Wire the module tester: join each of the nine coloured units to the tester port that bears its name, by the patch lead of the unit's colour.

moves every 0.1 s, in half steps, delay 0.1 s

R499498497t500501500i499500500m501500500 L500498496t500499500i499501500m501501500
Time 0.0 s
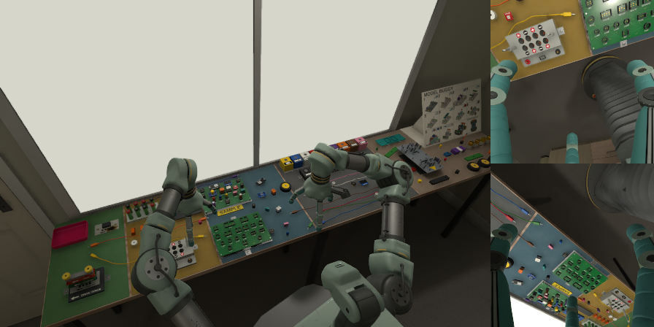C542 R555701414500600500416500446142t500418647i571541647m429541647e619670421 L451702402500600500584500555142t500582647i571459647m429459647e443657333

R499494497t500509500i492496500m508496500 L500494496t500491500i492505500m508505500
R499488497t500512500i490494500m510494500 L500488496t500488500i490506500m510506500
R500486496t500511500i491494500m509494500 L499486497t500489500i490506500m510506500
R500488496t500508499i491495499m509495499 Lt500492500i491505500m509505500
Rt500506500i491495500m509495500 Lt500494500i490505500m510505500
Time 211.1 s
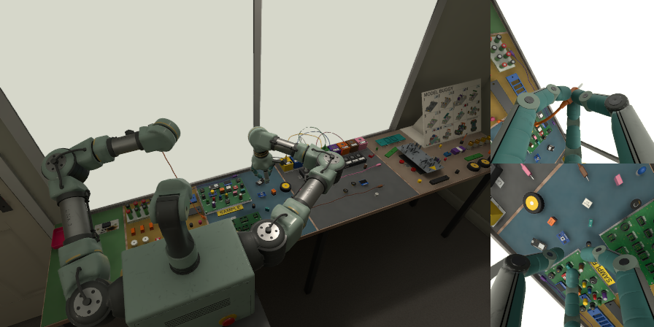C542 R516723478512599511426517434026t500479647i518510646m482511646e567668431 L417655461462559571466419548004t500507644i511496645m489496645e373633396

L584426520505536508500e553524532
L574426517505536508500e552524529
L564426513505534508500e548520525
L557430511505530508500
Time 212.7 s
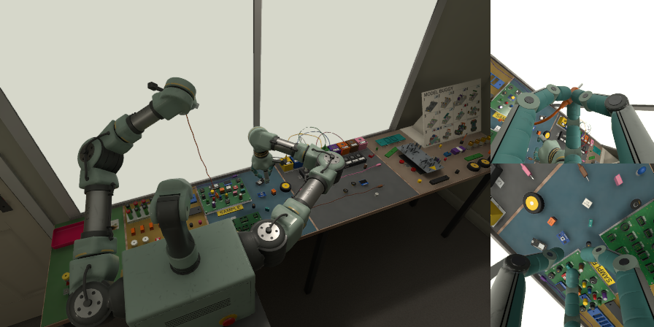C542 R516723478512599511426517434026t500479647i518510646m482511646e567668431 L445622468484553583490415552004t500507644i511496645m489496645e397627401

hold
Lt500501501
hold
hold
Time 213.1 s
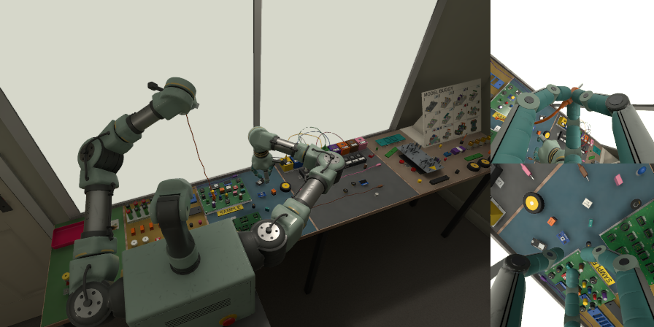C542 R516723478512599511426517434026t500479647i518510646m482511646e567668431 L445622468484553583490415552004t500508644i511496645m489496645e397627401

hold
L496496495
Li479502489
hold
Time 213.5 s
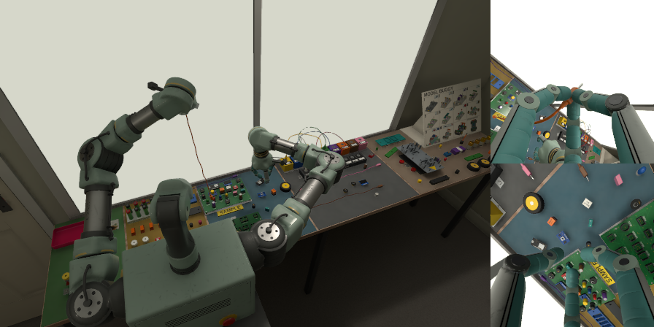C542 R516723478512599511426517434026t500479647i518510646m482511646e567668431 L445622468484553583490415552004t500508644i511496645m489496645e397627401

L497498493
hold
hold
hold
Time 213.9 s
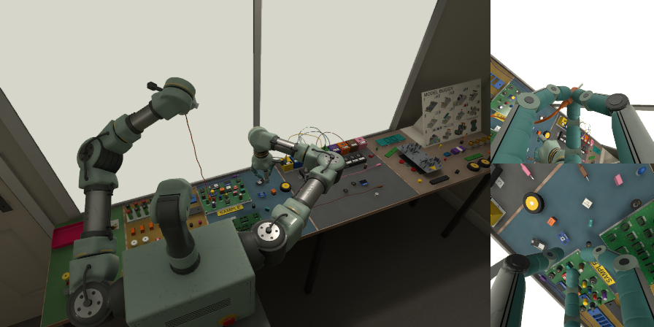C542 R516723478512599511426517434026t500479647i518510646m482511646e567668431 L444622468484553583490415552005t500508644i511496645m489496645e397627400

L499496495
L499494495
hold
hold
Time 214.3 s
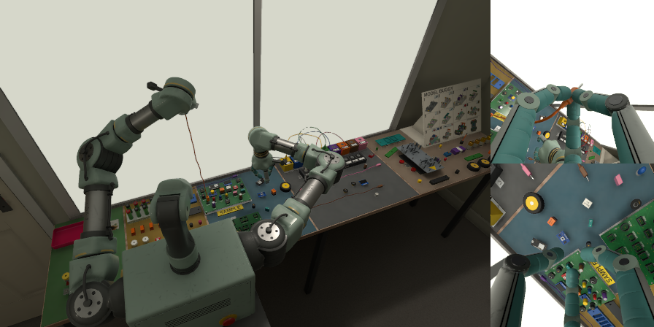C542 R516723478512599511426517434026t500479647i518510646m482511646e567668431 L444622468484553583490415552005t500508644i511496645m489496645e397627400

hold
hold
hold
hold
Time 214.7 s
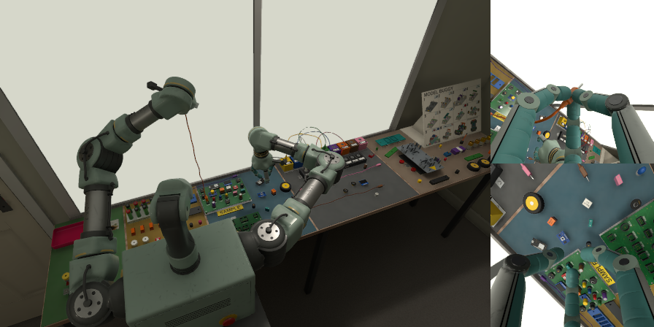C542 R516723478512599511426517434026t500479647i518510646m482511646e567668431 L444622468484553583490415552005t500508644i511496645m489496645e397627400

hold
hold
hold
hold
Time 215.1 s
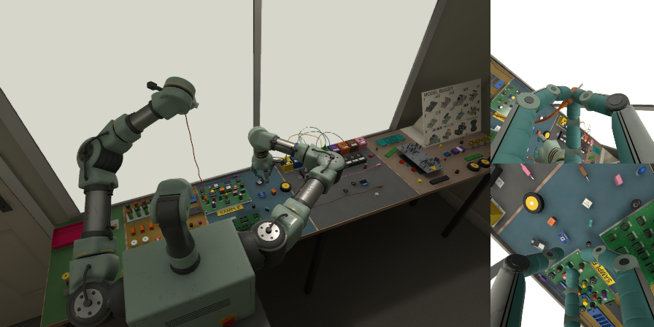C542 R516723478512599511426517434026t500479647i518510646m482511646e567668431 L444622468484553583490415552005t500508644i511496645m489496645e397627400

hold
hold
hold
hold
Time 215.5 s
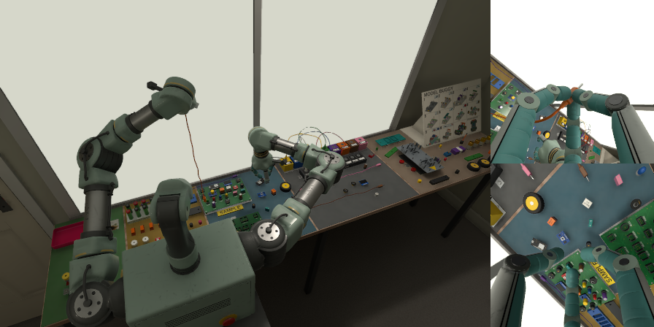C542 R516723478512599511426517434026t500479647i518510646m482511646e567668431 L444622468484553583490415552005t500508644i511496645m489496645e397627400

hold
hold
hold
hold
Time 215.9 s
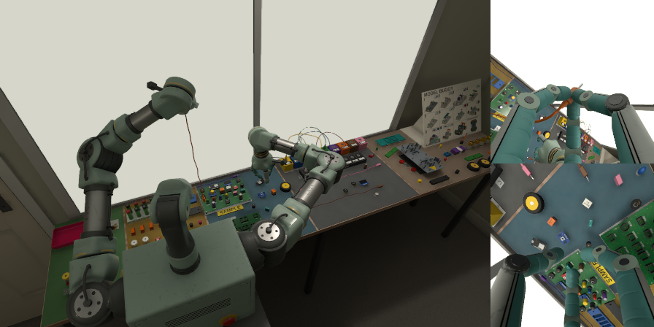C542 R516723478512599511426517434026t500479647i518510646m482511646e567668431 L444622468484553583490415552005t500508644i511496645m489496645e397627400

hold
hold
Lm520503488
hold
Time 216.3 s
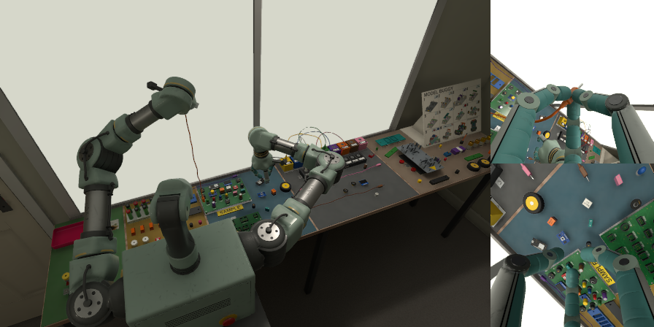C542 R516723478512599511426517434026t500479647i518510646m482511646e567668431 L444622468484553583490415552005t500508644i511496645m489496645e397627400

hold
hold
hold
hold
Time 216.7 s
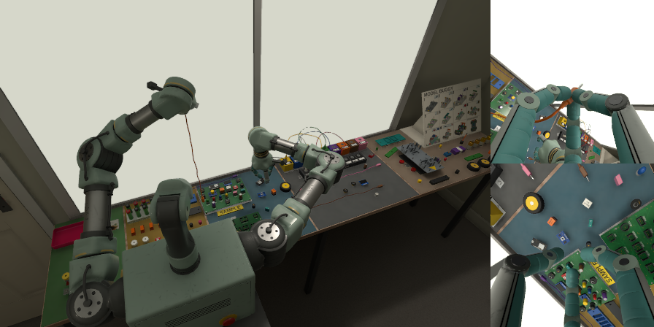C542 R516723478512599511426517434026t500479647i518510646m482511646e567668431 L444622468484553583490415552005t500508644i511496645m489496645e397627400

hold
Lm520503489
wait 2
L496496495
L494496494
